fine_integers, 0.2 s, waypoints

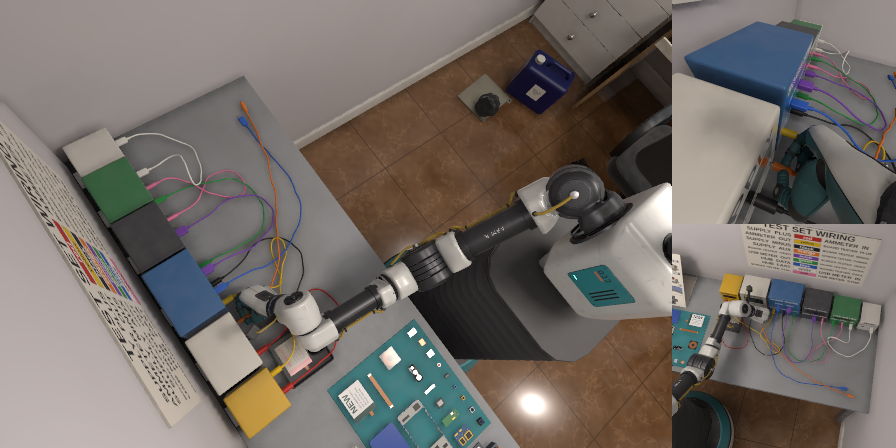R 660 -382 34, 42 18 -89, -1 -98 -20, 0, tips 18 36 106, 19 56 108, 7 45 63, -10 43 56, -22 41 51. Base. Camera 691 -297 1118, -32 -13 -94, -79 59 18
65962,-38159,3408,-28740,786,-6369,0,1769,3578,10609,1855,5561,10820,676,4510,6327,-1006,4301,5596,-2169,4147,5096,0,0,0

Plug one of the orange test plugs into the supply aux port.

66607,-38135,3805,-28711,730,-6430,0,2088,5341,9520,2287,3745,9610,676,4509,6224,-1012,4265,5589,-2108,4084,5092,11,3,3
